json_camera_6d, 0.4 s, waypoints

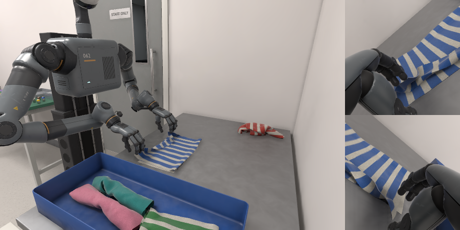R -166 151 841, 24 95 21, 86 -10 -50, 51, tips 17 13 124, 27 80 125, 6 81 124, -16 81 121. L -34 82 1043, 22 96 19, -83 8 55, 50, tips 16 -14 124, 27 -80 125, 6 -81 125, -16 -81 121. Base. Camera 1260, 0 -95 -32
{"right": {"position": [-0.166, 0.151, 0.841], "rotation": [0.455, -0.298, 0.839, 0.859, -0.102, -0.502], "gripper": 0.051, "thumb": [0.017, 0.013, 0.124], "index": [0.027, 0.080, 0.125], "middle": [0.006, 0.081, 0.124], "ring": [-0.016, 0.081, 0.121]}, "left": {"position": [-0.034, 0.082, 1.043], "rotation": [-0.514, 0.278, -0.811, -0.829, 0.080, 0.553], "gripper": 0.050, "thumb": [0.016, -0.014, 0.124], "index": [0.027, -0.080, 0.125], "middle": [0.006, -0.081, 0.125], "ring": [-0.016, -0.081, 0.121]}, "base": [0.000, 0.000, 0.000]}

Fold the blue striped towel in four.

{"right": {"position": [-0.159, 0.121, 0.823], "rotation": [0.314, -0.313, 0.896, 0.936, -0.058, -0.348], "gripper": 0.062, "thumb": [0.017, 0.007, 0.124], "index": [0.027, 0.087, 0.125], "middle": [0.006, 0.087, 0.124], "ring": [-0.016, 0.087, 0.121]}, "left": {"position": [-0.033, 0.050, 1.035], "rotation": [-0.659, 0.246, -0.711, -0.741, -0.050, 0.670], "gripper": 0.062, "thumb": [0.016, -0.007, 0.124], "index": [0.027, -0.087, 0.125], "middle": [0.006, -0.086, 0.125], "ring": [-0.016, -0.087, 0.121]}, "base": [0.000, 0.000, 0.000]}
